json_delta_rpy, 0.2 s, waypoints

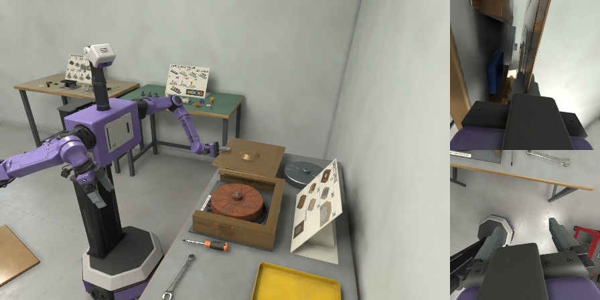R 378 -406 273, 34 16 -93, 42 -91 0, 94. L 562 463 72, 99 9 8, -8 -1 100, 9. Base. Camera 1075 -1067 941, -29 83 -47, 94 35 3

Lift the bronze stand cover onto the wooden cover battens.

{"right": {"position": {"x": -1.4, "y": -0.9, "z": 0.2}, "rotation": {"roll": 0.0, "pitch": -0.1, "yaw": 0.0}}, "left": {"position": {"x": -0.9, "y": -0.8, "z": -30.6}, "rotation": {"roll": 0.0, "pitch": -2.1, "yaw": 0.2}, "grip": 0.00}}
